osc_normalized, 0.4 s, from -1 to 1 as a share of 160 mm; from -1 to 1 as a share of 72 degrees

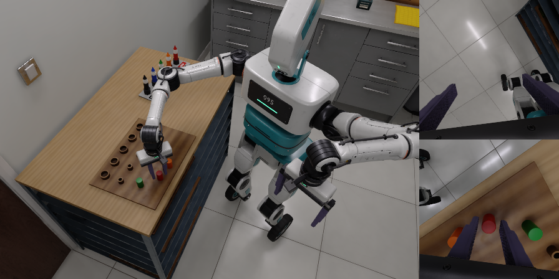R 551 -194 48, 0 0 -100, 96 -28 0, 41. L 388 327 308, 0 0 -100, 0 -100 0, 128. Base. Camera 865 448 1129, -43 -46 -78, -74 67 1

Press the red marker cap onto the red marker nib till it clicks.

[-0.001, -0.002, -0.090, 0.000, 0.000, 0.000, 0.36, 0.000, 0.000, 0.000, 0.000, 0.000, 0.000, -1.00, 0.000, 0.000, 0.000]
